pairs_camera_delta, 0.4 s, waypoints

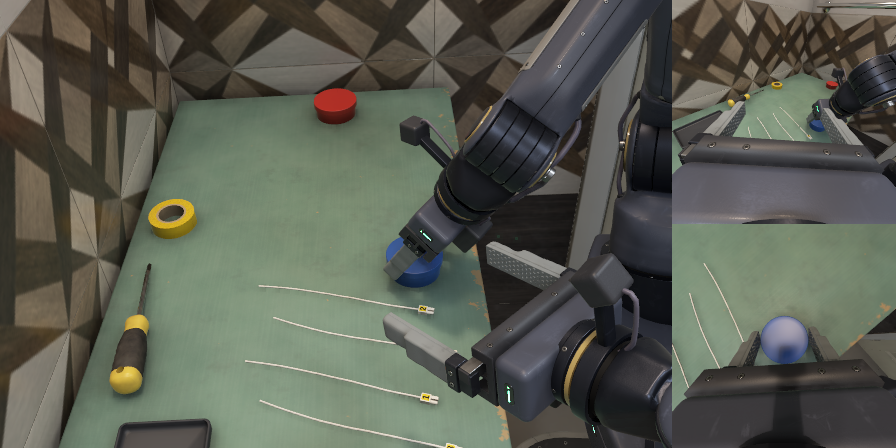R 94 30 882, -33 47 82, 61 -56 56, 69. L 95 56 598, -62 -32 72, 77 -45 46, 110. Camera 1493, -8 -75 -66

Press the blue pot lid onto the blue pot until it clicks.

R: position x=+2 y=+7 z=+7 rotation rx=+0.0 ry=+0.1 rz=-0.1 grip=-10 | L: position x=+0 y=+0 z=+0 rotation rx=-0.1 ry=+0.0 rz=+0.0
